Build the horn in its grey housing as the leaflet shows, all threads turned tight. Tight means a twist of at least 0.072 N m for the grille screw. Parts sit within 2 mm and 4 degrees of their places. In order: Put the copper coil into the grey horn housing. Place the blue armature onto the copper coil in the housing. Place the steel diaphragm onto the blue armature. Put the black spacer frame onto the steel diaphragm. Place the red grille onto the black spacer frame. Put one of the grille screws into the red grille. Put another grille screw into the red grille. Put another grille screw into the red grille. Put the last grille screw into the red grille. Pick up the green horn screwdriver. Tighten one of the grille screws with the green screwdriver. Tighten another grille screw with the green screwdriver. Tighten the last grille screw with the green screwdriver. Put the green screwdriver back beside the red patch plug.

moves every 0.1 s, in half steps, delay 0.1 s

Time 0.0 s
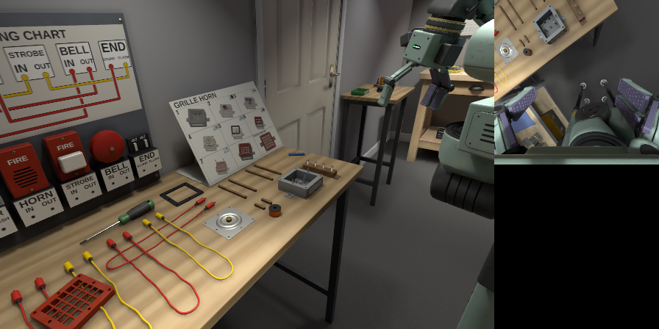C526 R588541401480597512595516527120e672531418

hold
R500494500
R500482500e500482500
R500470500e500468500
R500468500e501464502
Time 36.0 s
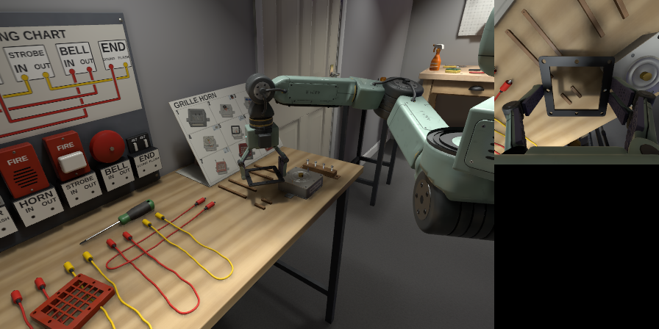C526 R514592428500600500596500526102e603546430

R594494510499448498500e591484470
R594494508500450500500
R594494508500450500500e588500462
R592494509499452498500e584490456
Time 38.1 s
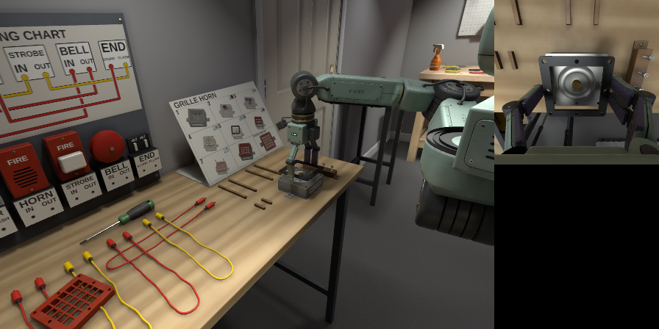C526 R538595437500600500566500575102e626547422

R500524500
R502520499
R500514500
R500504500
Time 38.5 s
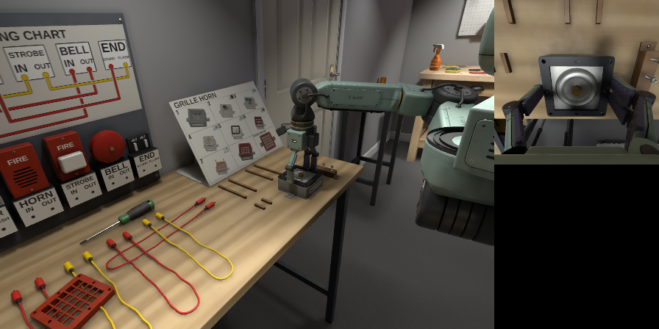C526 R538600437500600500566500575103e627549422

hold
hold
R500500500500500500510
hold
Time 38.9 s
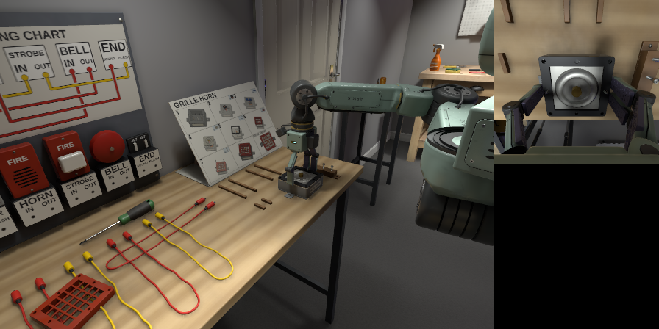C526 R538600437500600500566500575104e626549422

hold
hold
hold
hold
R500482500
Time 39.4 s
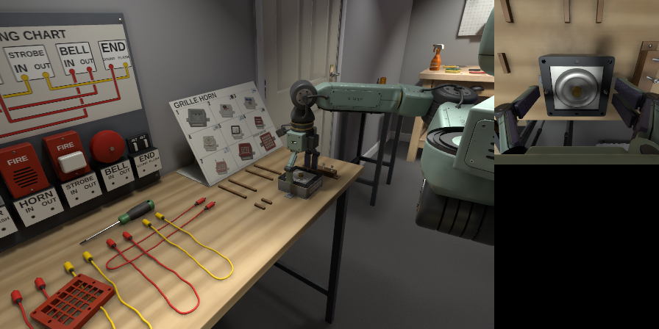C526 R538600437500600500566500575113e626549422

R497464499499498503500
R486448486500496506500
R468446470500496511505
R444462447499494513500
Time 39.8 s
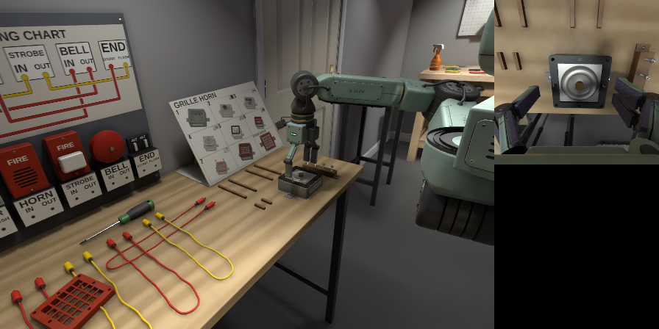C526 R535590434496600500565503576114e626545421

R426486435499494513500
R419498427501494513500
R416498424501494513500
R418498425500494515500e442502521
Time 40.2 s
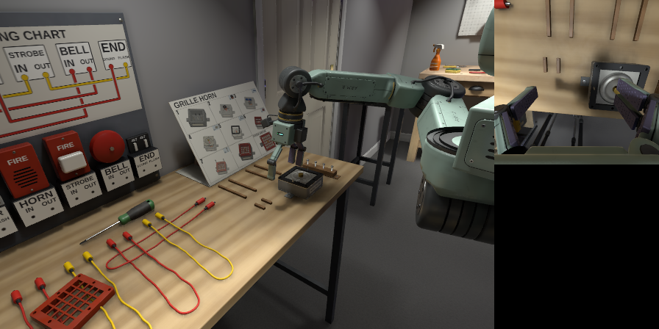C526 R519588420487599500561508579118e616543425

R418498425500494515500e437502521
R418498423500494515500
R418496425500494515500
R418498423500494515500
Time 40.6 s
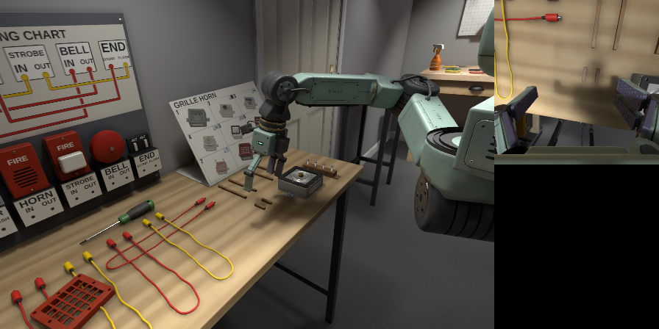C526 R502588405477597500556514582118e602542429

R416498426501494514500
R416498426501494514500
R419498427501494514500
R418498425500494515500
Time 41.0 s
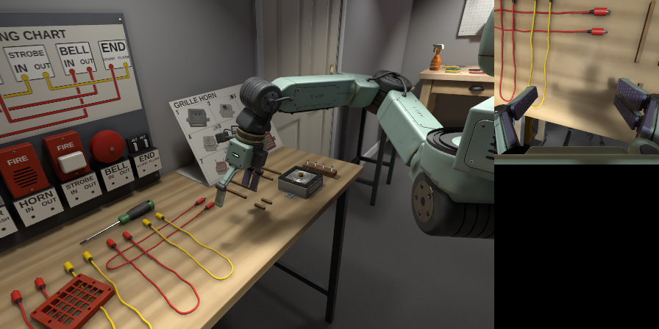C526 R484587387467594499551518584118e585539430

R418496425502494516500e413496494
R416496426502494516500e412496490
R419498427501494514500
R419498427501494514500
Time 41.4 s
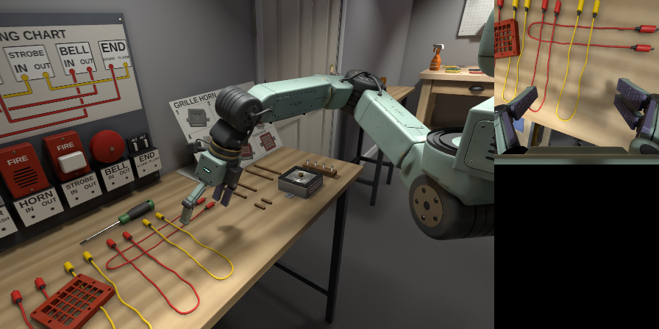C526 R469587374459591499546522586118e567537428

R417498428501494514500
R416496426502494516500
R417496428504496516500
R419496427504496516500
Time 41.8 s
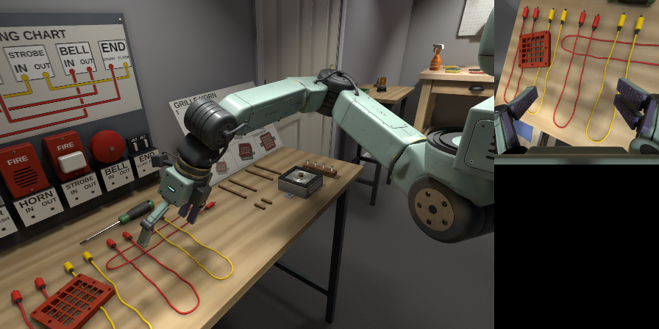C526 R452586358450587499540524588118e549535421

R416498426502494516500
R415504433502494516500
R413510440505496513500
R415520454512500502500
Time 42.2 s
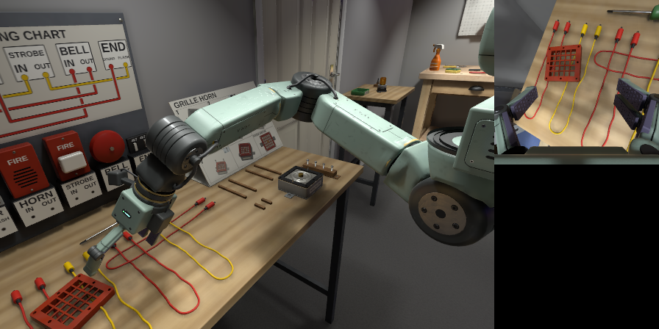C526 R435587344442582499534526590118e532535411

R419532470520504492500
R421542486524508484500
R429548496525508481500
R442542501519506484500
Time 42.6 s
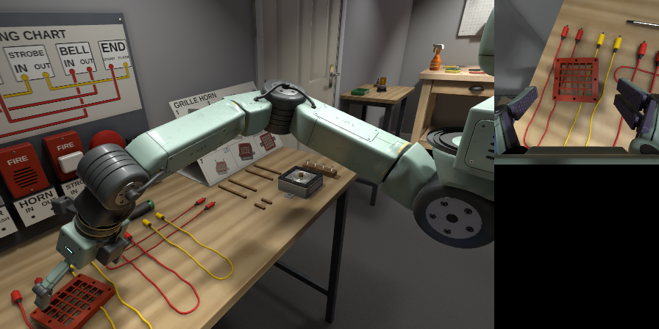C526 R419595339451586513539509592118e514537393

R460532503514506488500
R481516506509504494500
R493506503
hold
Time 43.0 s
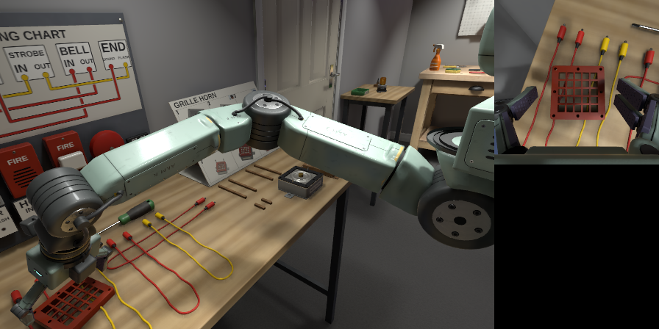C526 R413599339456588520542500591118e509539386

hold
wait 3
R501500502
hold
hold
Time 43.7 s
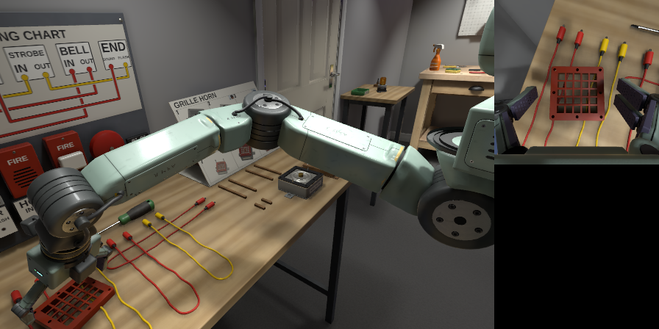C526 R413599340456587520542500591118e509539386

R498500501
hold
R500502500
R500510500
R499518503
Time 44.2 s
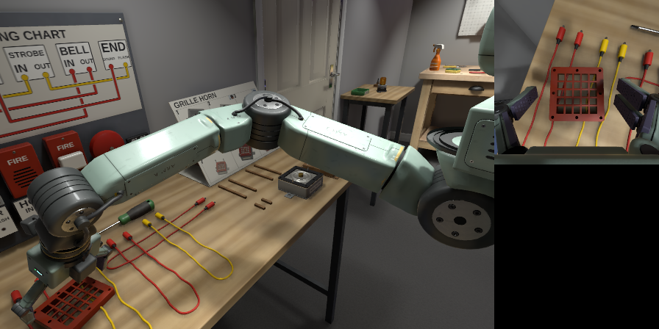C526 R413599340456587520542500591118e509539386

R499526503
R499528503
R500526500
R500522500
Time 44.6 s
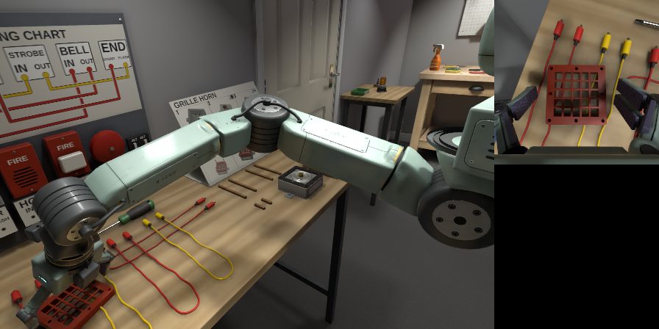C526 R413604340456587520542500591118e508542386

R500514500
hold
hold
R500498500502502499460
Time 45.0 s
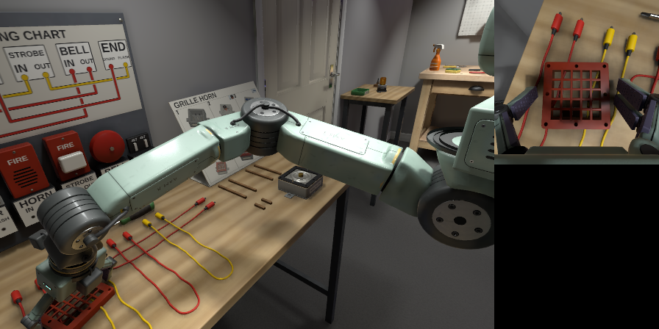C526 R413607340456587520542500591118e508543386

R500498500502502499460
R499500498500500500460
R500500500500500500460
R500500500500500500460
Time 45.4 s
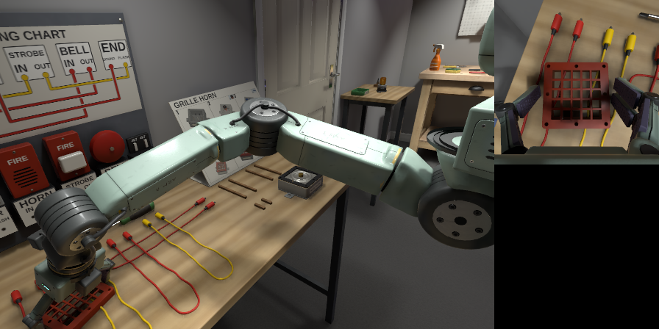C526 R413607340456587521542500591103e508543386

R500500500500500500490
R500500500500500500490
R500500500500500500490
hold
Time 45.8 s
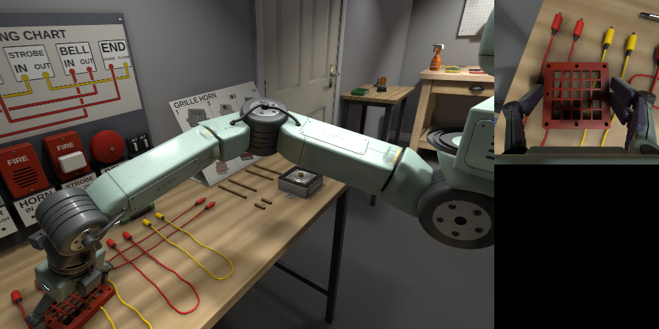C526 R413607340456587521542500591103e508543386

hold
R506484504
R515468511
R539458527500502500500
R562458542500504500500
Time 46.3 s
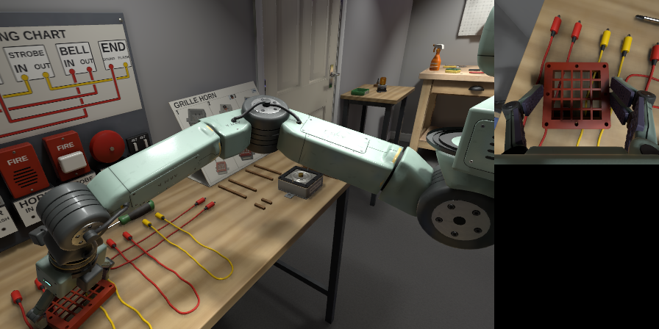C526 R415603341456587521542500591103e511539389

R578460555500506500500e558480569
R584458559499506498500e562494574
R584460559499506498500e564496569
R584460559499506498500e565506566
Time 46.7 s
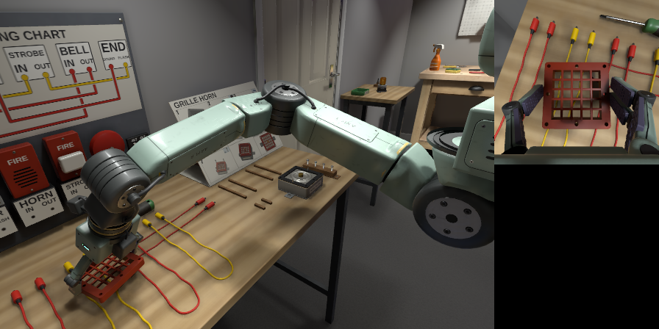C526 R433593354457587522546500589103e524536404

R584464559501506497500e568506563
R582472560501506497500
R577482558500506500500
R577490558500506500500
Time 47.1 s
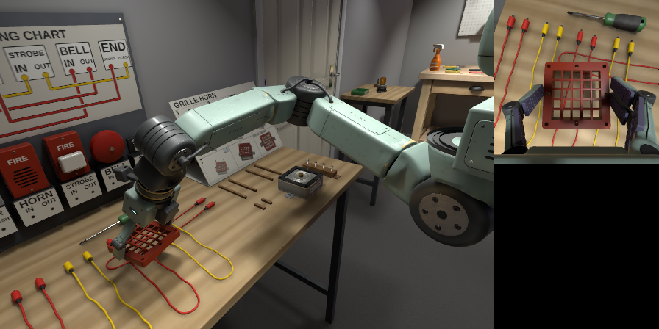C526 R448588364458587524549500587103e539536416

R574496556499506498500
R574498555
R574498555499504498500
R574500556500506500500
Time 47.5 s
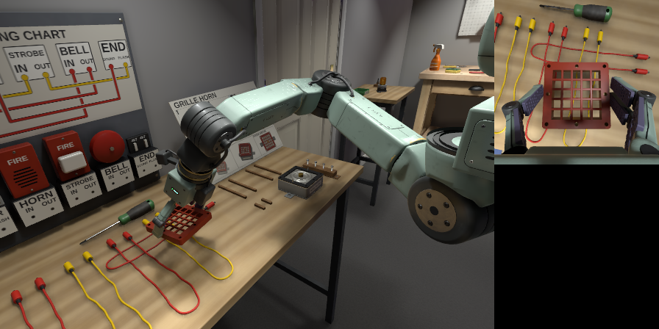C526 R463587376458587525552500586103e556536424

R572500557500506500500
R574500555501506497500
R574500556501506497500
R574500555e595520516
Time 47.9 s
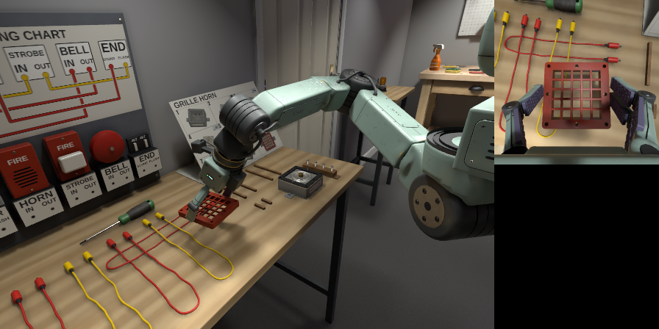C526 R478587387460588527555500584103e574538429

R576500556500504500500e600528512
R575498554500506500500
R575500554
R575500554499504498500e609508487
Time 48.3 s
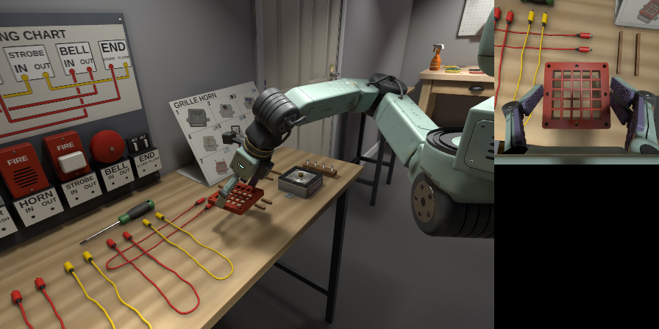C526 R494587398460587528558500582103e596543430

R575500554499506498500e608508480
R577498553500506500500e608516474
R578500551500506500500e603530472
R578498549
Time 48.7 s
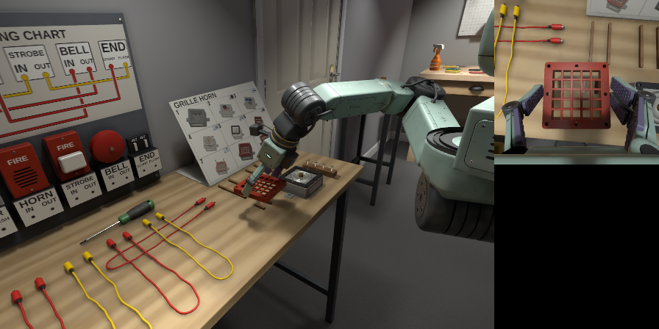C526 R509587409461587529560500580103e618547426

R578500549502504499500
R578498549502506499500
R578498549
R579500548499506498500
